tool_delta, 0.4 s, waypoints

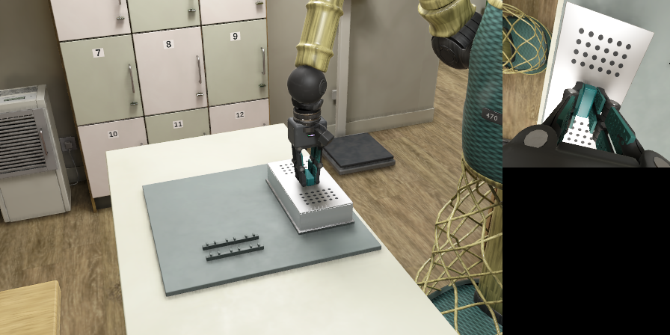R 107 674 1174, 1 100 0, -96 1 -27, 20. Base. Camera 763, -2 48 88, 100 4 0

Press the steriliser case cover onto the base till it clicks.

R500500496500500502513 B500500500
